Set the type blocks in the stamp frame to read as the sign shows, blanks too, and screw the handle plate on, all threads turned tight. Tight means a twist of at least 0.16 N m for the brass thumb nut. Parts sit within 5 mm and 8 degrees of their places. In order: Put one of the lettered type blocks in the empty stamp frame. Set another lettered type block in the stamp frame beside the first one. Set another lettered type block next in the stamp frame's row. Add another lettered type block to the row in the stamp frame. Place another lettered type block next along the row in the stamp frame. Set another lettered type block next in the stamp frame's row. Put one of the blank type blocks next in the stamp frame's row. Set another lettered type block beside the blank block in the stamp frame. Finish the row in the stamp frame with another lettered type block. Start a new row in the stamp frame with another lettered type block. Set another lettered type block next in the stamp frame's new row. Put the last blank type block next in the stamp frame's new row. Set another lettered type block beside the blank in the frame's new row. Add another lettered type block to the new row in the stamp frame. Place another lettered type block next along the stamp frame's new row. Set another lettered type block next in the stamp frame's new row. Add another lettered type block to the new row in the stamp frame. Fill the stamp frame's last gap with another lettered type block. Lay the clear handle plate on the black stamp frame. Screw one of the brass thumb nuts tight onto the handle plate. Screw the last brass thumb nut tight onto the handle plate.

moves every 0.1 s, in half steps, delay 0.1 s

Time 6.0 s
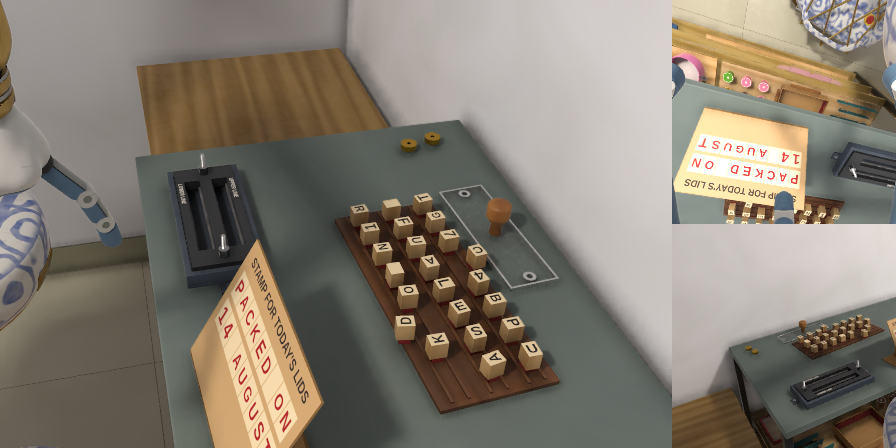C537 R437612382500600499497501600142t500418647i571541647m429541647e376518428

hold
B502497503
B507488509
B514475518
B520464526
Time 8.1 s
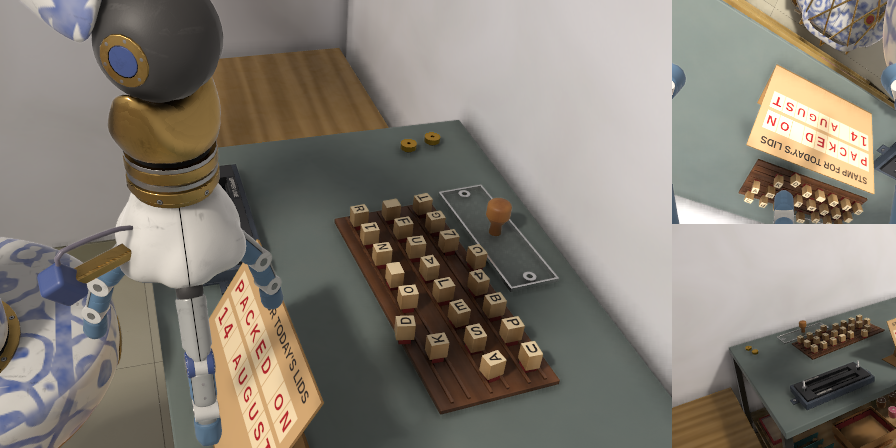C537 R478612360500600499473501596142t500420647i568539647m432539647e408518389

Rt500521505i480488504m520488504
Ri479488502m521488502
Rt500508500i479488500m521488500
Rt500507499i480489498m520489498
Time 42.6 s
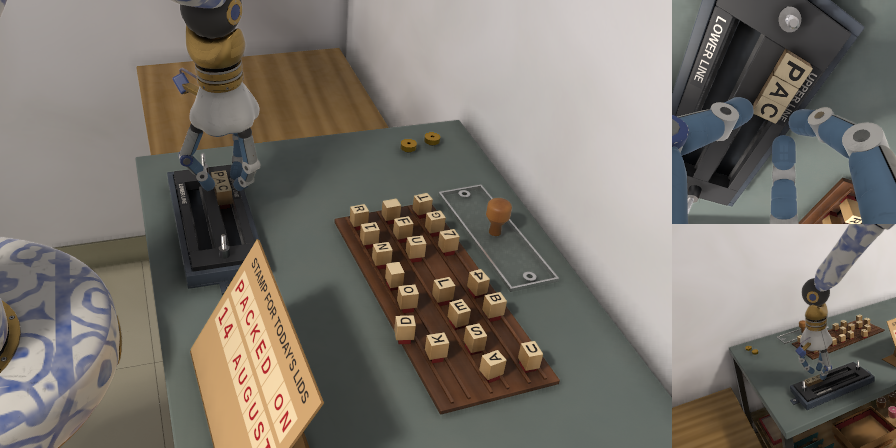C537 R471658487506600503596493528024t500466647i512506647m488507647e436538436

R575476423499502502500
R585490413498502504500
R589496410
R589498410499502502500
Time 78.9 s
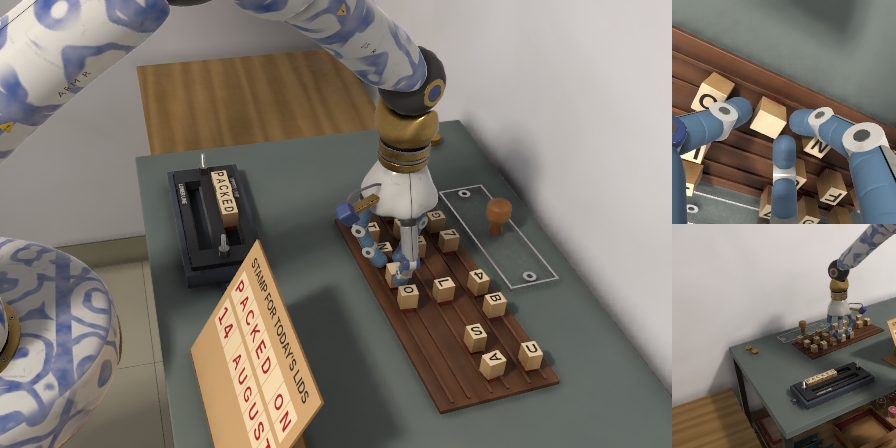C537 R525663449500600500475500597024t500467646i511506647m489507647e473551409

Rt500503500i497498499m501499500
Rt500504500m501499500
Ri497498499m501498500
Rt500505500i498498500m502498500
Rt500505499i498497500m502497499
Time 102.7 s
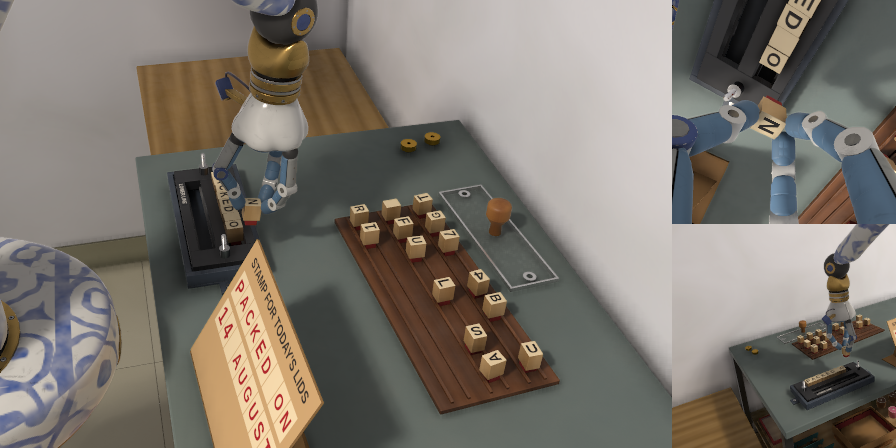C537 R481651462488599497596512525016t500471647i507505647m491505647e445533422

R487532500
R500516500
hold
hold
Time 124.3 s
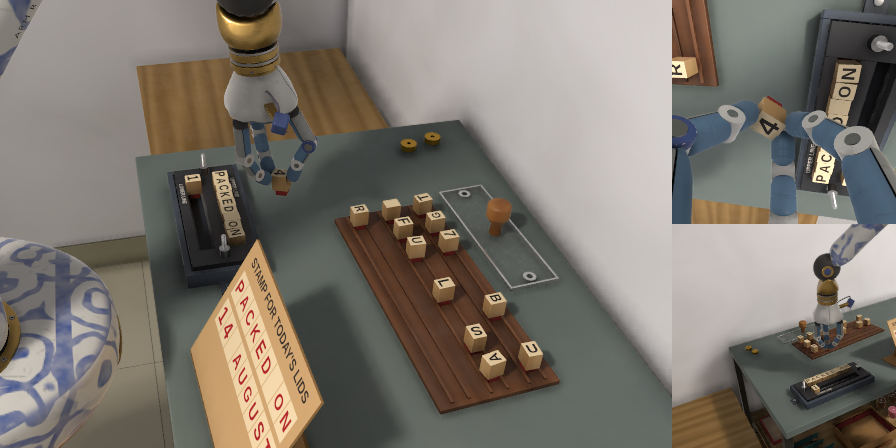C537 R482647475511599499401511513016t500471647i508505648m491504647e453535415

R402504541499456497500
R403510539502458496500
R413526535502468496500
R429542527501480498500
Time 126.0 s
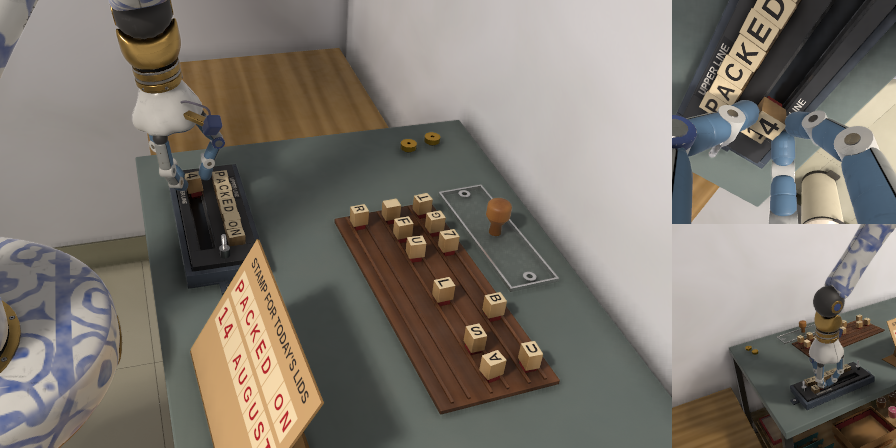C537 R453659487511599504407512464016t500471647i508505648m491504647e448538427

R499506502
R500504500
hold
R498502499
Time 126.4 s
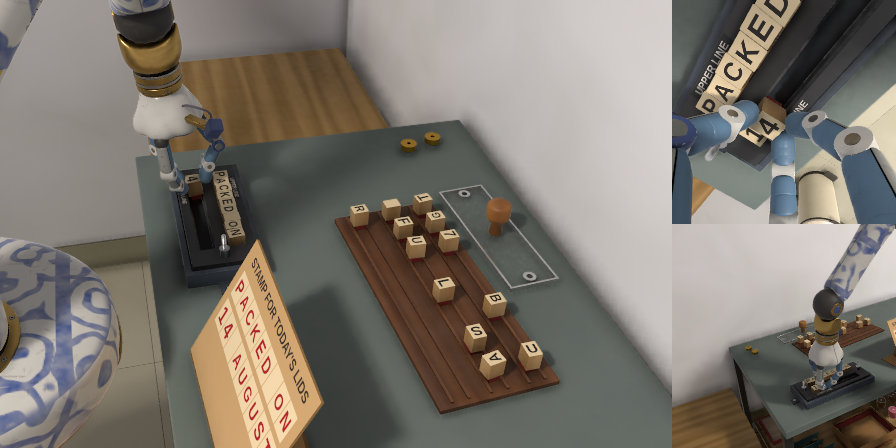C537 R453660487511599504408512463016t500471647i508505648m491504647e448539428

R498504499498500504500
R502504501498500508500
R503504504497500512500
R502506505496500513500
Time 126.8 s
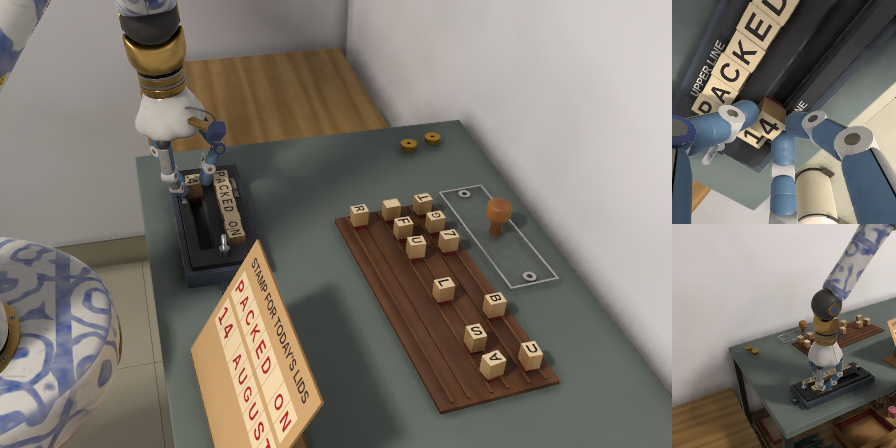C537 R453661487507600503407508463016t500471647i508505648m491504647e450540428

R503506504497500514500
R503504504498500513500
R502504501498500508500
hold
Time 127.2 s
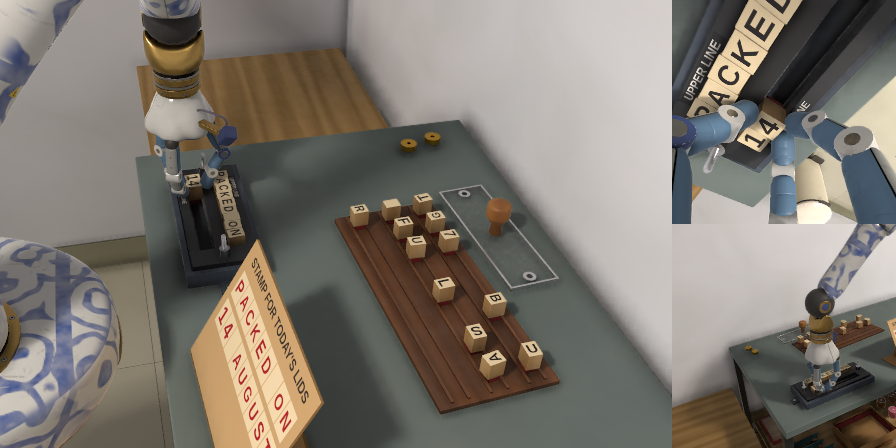C537 R454662488498600501407498463016t500471647i508505648m492504647e456544428

R500500500
hold
Rt500496500i503501500m497501500
Rt500495500
Rt500496499
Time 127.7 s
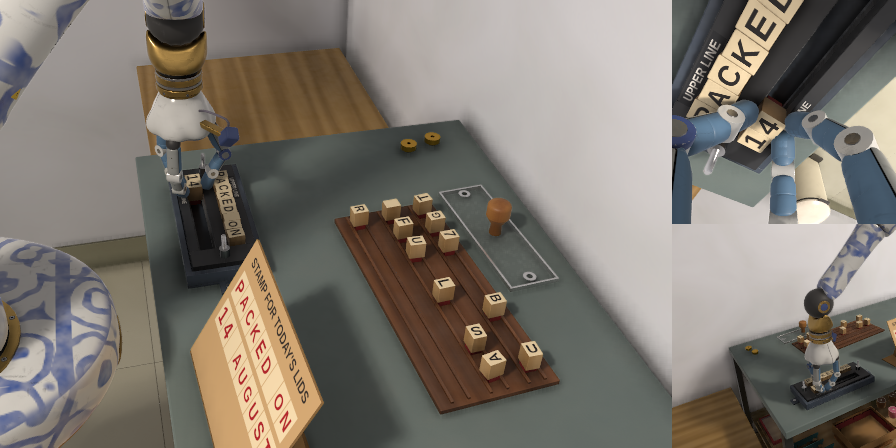C537 R454663488497600501407497463017t500470647i508505648m491504647e457545428

Rt500497499i503502500m498502500
Rt500497500i501501500m497502500
hold
Rt500499501
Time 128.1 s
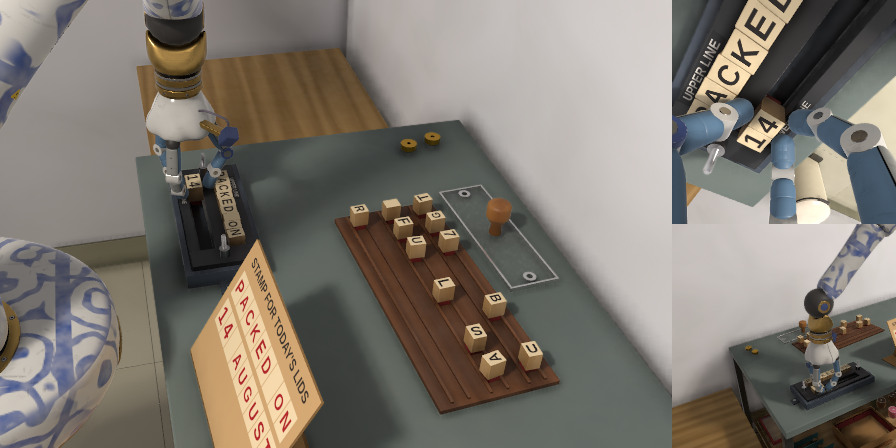C537 R453663488497600501407497463024t500467646i512506647m488506646e457545428

Rt500500502
Rt500502502
hold
hold
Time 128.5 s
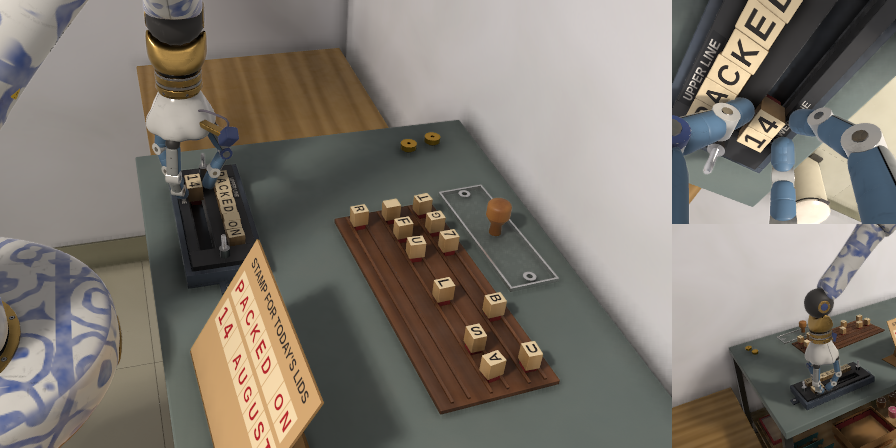C537 R454663488497600501407498463025t500467647i512506647m486507647e457545428

Rt500500499
Ri501501500
Rm500501500
R500490500i502501499
R501480498
R515466496
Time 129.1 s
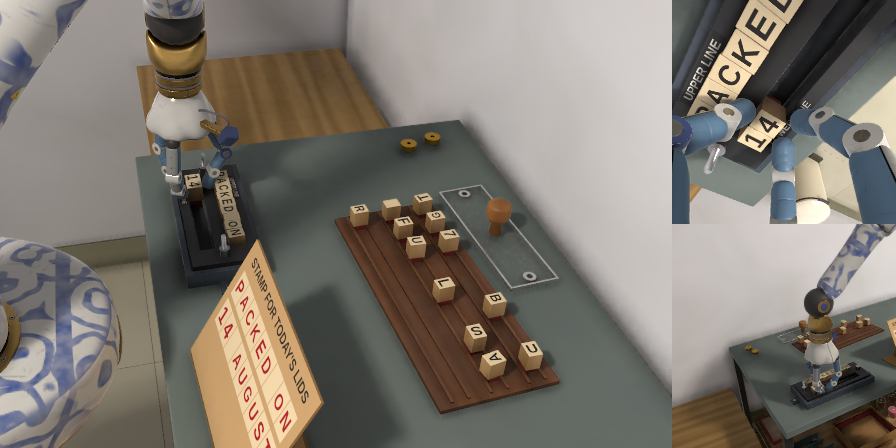C537 R454663488497600501407497463025t500468647i512507647m486507647e457545427

R536454495
R568458493500502500500
R601470489499502497500
R617486488499502497500
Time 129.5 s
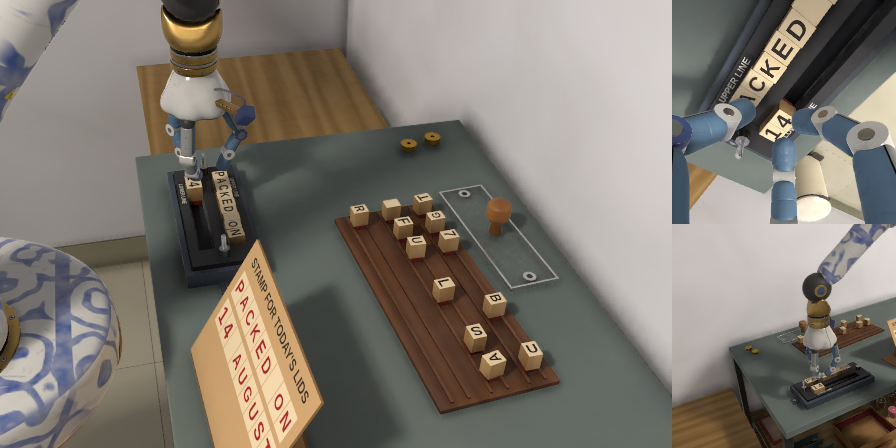C537 R459654487497600501407498463026t500468647i513508646m486508647e458542421

R620496488
R621500486501502498500
R621500486501504498500
R620500488
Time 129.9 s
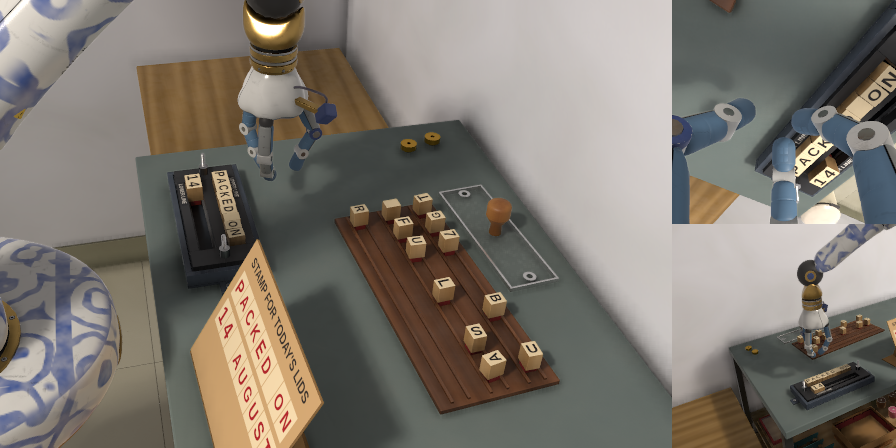C537 R485652484498600500406498465026t500468647i513508646m486508647e467548417

R622500488499502497500
R613508488500502496500
R599518489
R566526492501502498500
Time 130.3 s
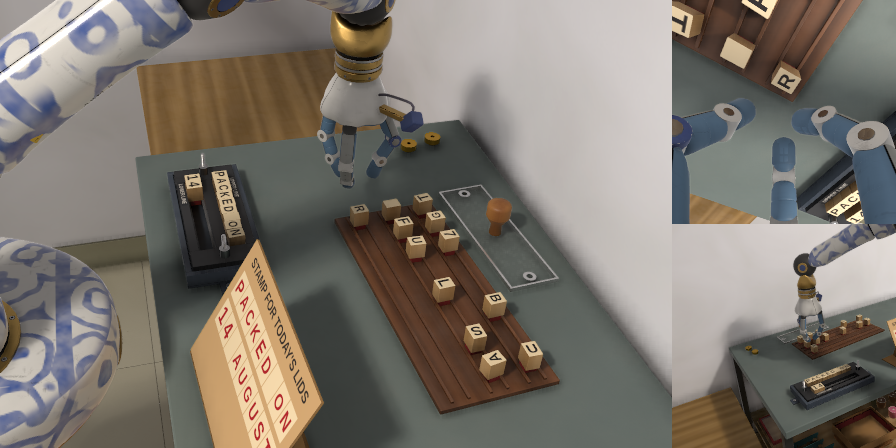C537 R514652481499600500406499467026t500468647i513508646m486508647e476559416

R530530499
R505520503
hold
hold
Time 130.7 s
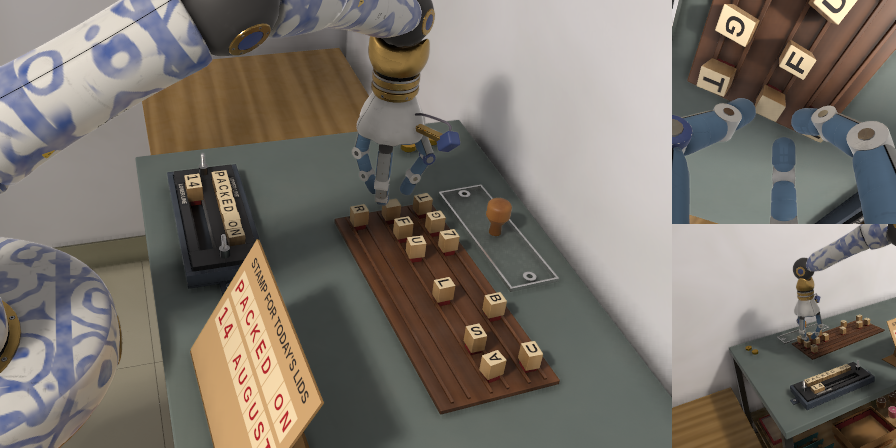C537 R524658480499600500405499468026t500468647i513508646m486508647e479566418

R500500500t500498500i498499500m502499500
hold
hold
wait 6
R499510497
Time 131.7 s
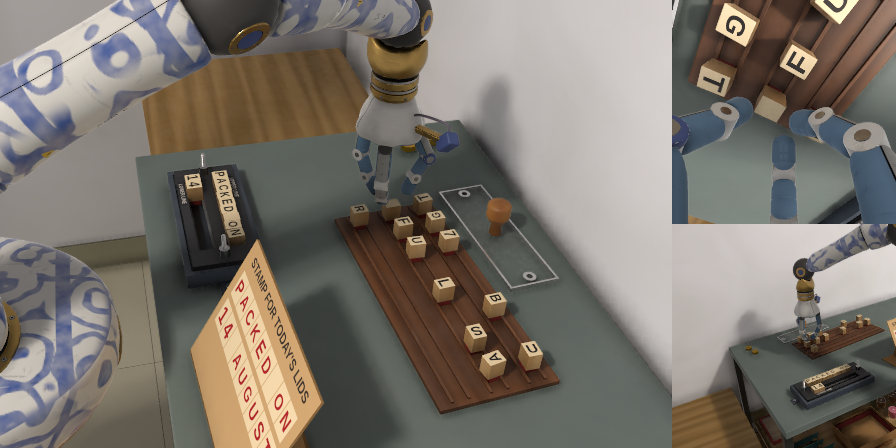C537 R524658480500600500405500468024t500466647i512507646m488507647e479566418

R499520497
R500520500
R500516500501498498500
R500512500
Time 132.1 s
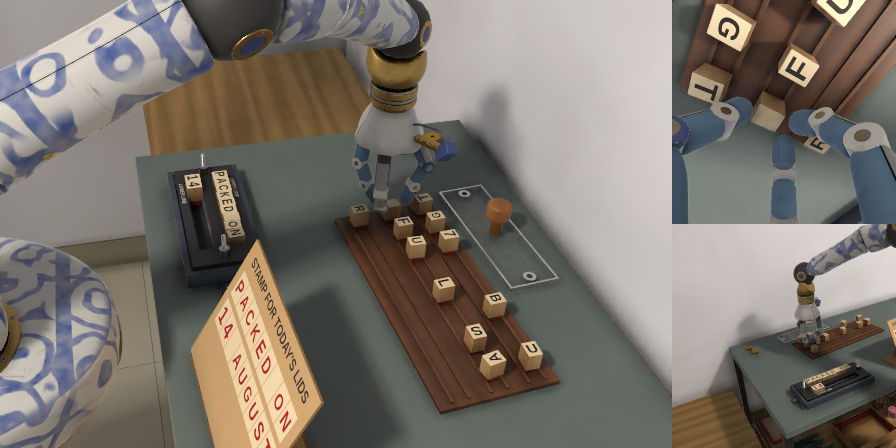C537 R523661479500600500405500468024t500466647i512507646m488507647e480567418

R500508500500500500500
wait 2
R500500500
hold
Rt500505500i497499500m503499500
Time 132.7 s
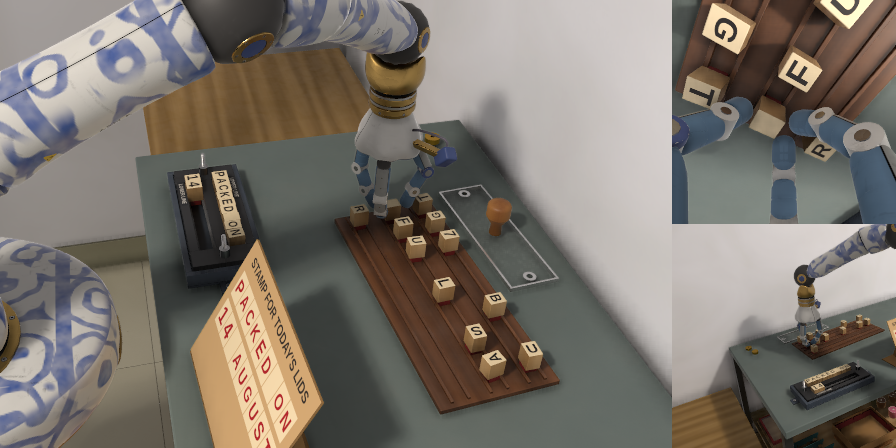C537 R523663479500600500405500467024t500466647i512507646m488507647e480568418

hold
Rt500505500
Ri498498500m502499500
Rt500503499i498498500m501499500
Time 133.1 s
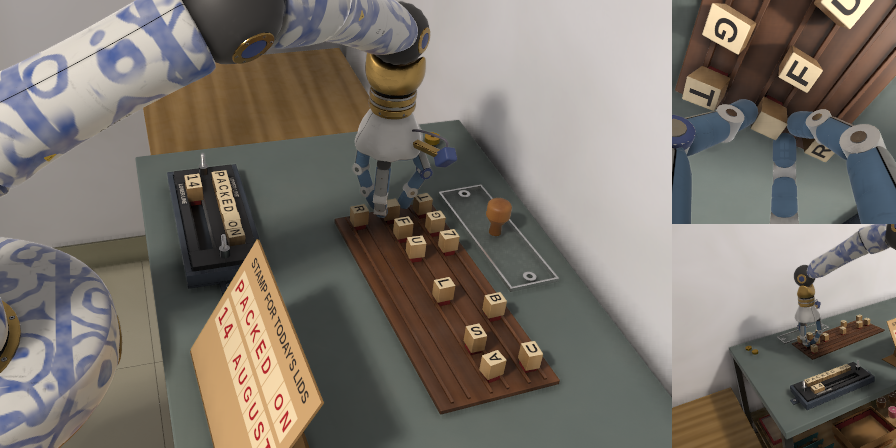C537 R524663479500600500405500467019t500470647i509506647m491506647e480568418

Rt500504499i498497500m501498500
Rt500505498m502497499
Rt500505498i498496500m502496499
Rt500505498i498495499m502496498
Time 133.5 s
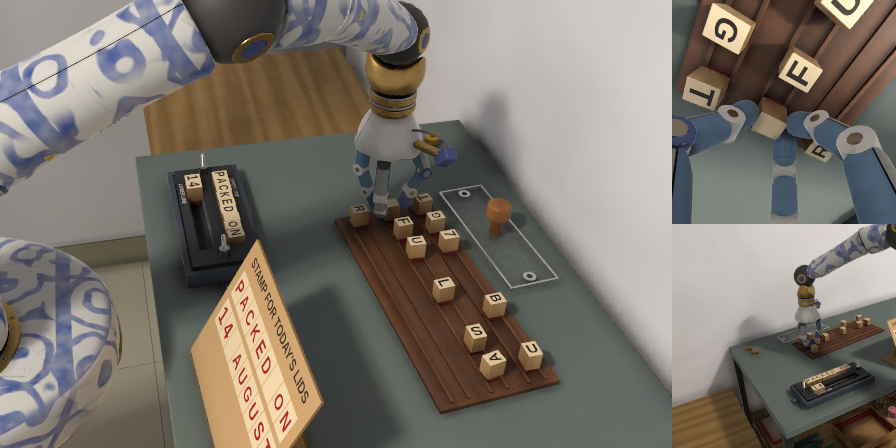C537 R523663479500600500405500467017t500471647i509506648m491506647e480568418

Rt500505498i497494498m502495498
Rt500506498
hold
hold
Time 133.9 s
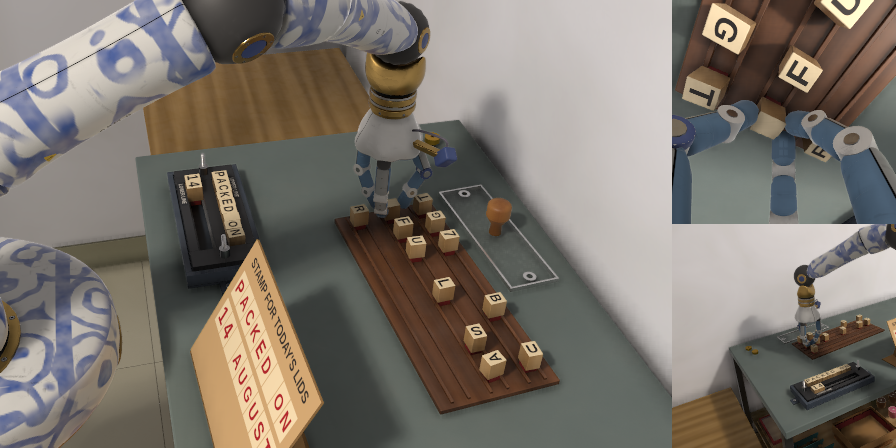C537 R523663479500600500405500467016t500471647i508505648m492504647e480568418

R500488500
R500476500
R498458499
R487444498
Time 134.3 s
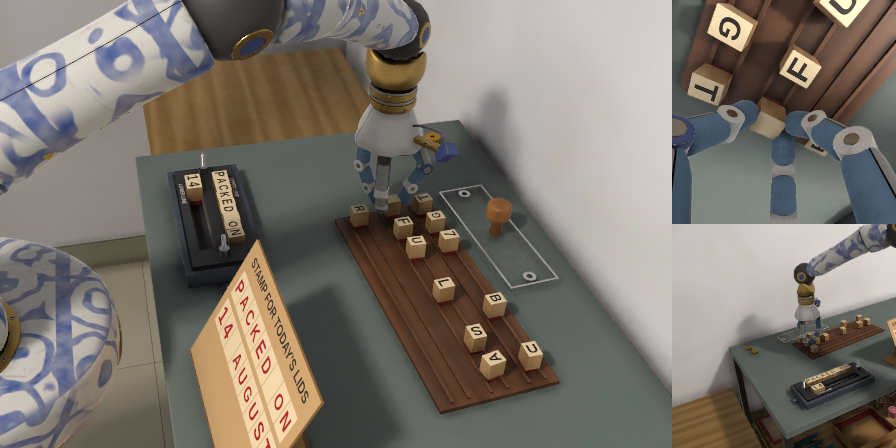C537 R524662479500600500405500467016t500471647i508504648m491504647e480567418

R453442501499502497500
R419448502500502496500
R397464505503502495500
R388482505503504495500
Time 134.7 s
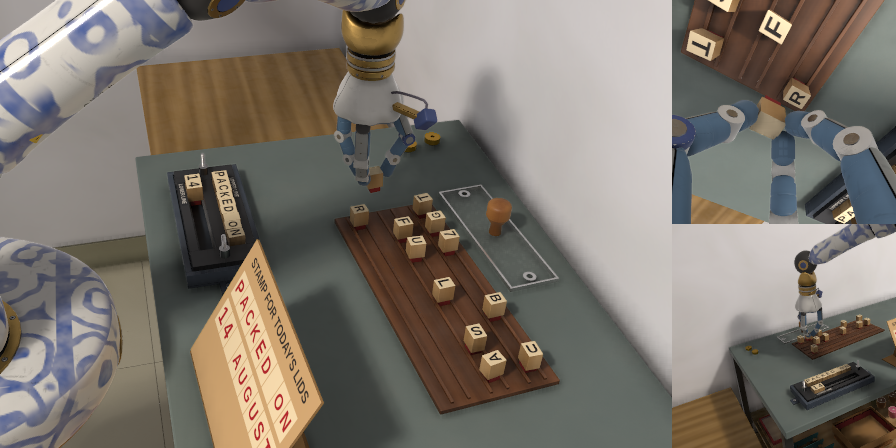C537 R514649480502600501405502468016t500471647i508504648m491504647e474555415

R385492503500504496500
R385498503500504496500
R385500503501504494500
R386500502503502495500
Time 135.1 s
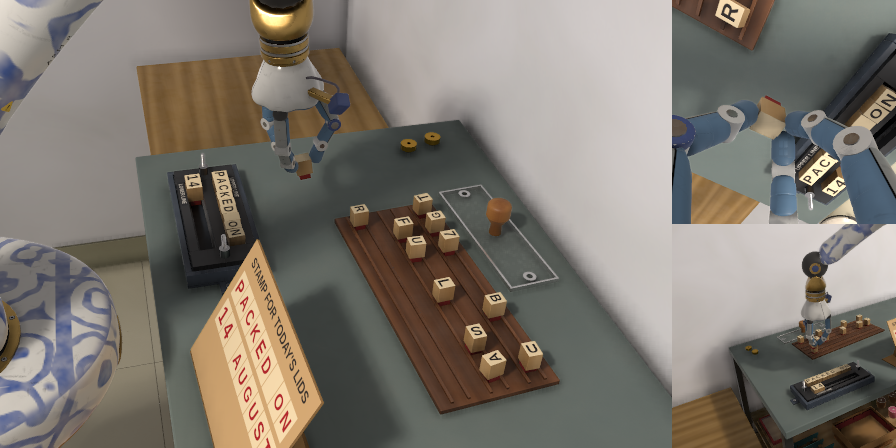C537 R489646481507600502405508471016t500471647i508504648m491504647e461541415

R385504503503502495500
R392512503500504496500
R409530504499504497500
R432544502501502498500
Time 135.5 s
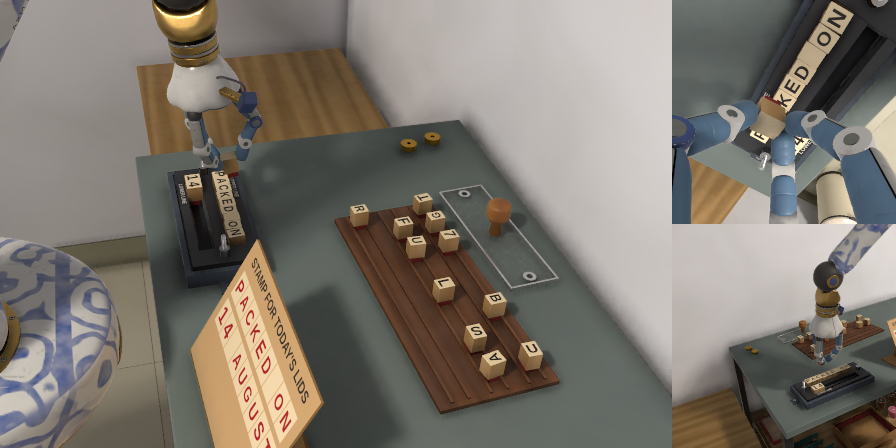C537 R464648482513599504404513473016t500471647i508504648m491504647e448533418

R464542500
R488530501
R498518499
hold
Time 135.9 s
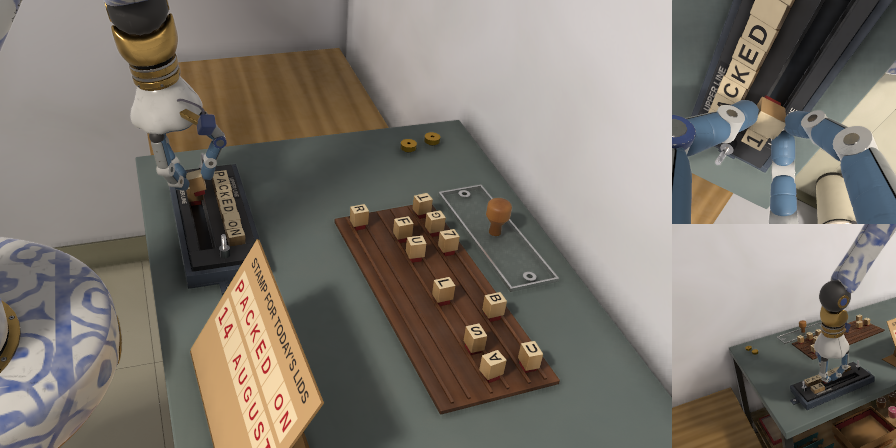C537 R455656483514599504404514474016t500471647i508504648m491504647e446535424

hold
hold
hold
hold
R501504503498498504500
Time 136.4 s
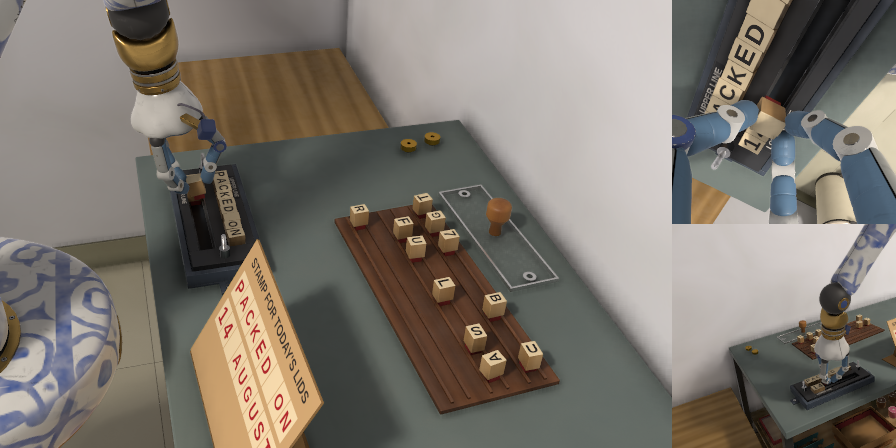C537 R454657483513599504404514474016t500471647i508504648m491504647e446535425

R501508503496494507500
R499510502496494509500
R499510502496496507500
R499510502
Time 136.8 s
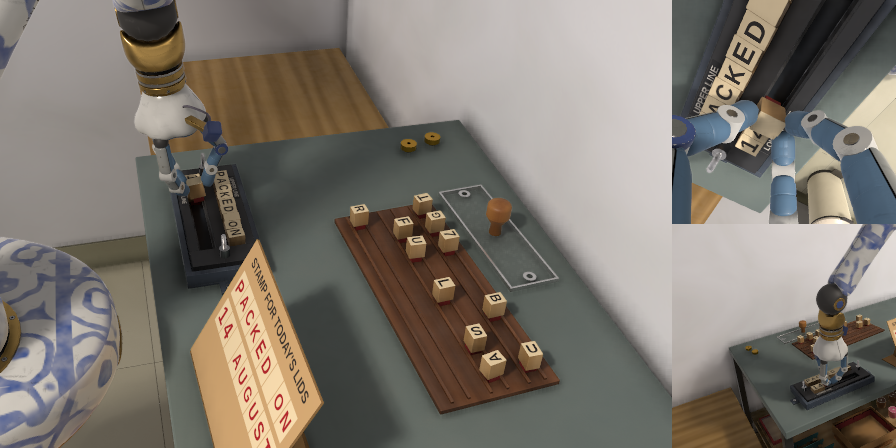C537 R454658483510599502405510471016t500471647i508504648m491504647e449538425

R499508502
hold
R500502500
R498502499
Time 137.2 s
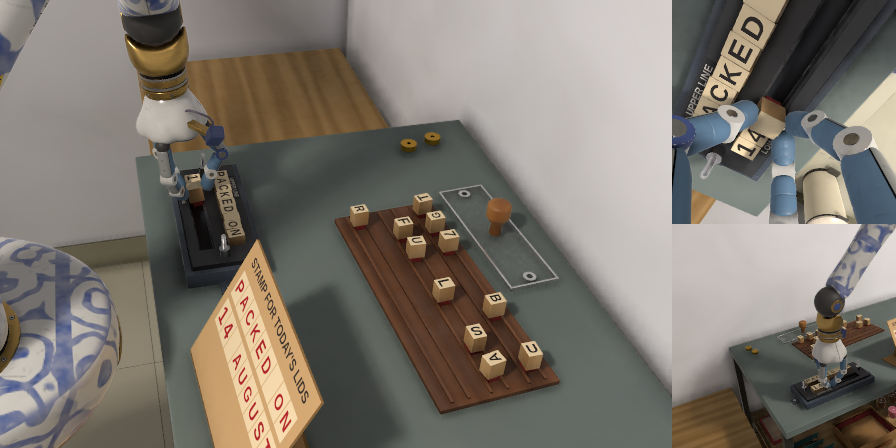C537 R454660483508600501405508470016t500471647i508504648m491504647e451539426

R498504499501500503500
R502504501498500508500
R504504502497500512500
R503506504497500512500
